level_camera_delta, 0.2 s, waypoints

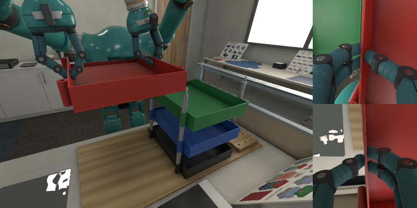R -206 104 354, 6 100 4, 88 -7 46, 0, tips 0 -6 144, 12 7 147, -12 7 146. L -12 102 505, 26 96 12, -85 29 -45, 0, tips 0 7 145, 12 -7 146, -12 -7 146. Base. Camera 516, 1 46 89, 100 -2 0

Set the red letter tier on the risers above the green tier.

R543488522500500501500t500524485i500478488m500481490 L545489522499500502500t500476485i500519490m500519489 B500500500
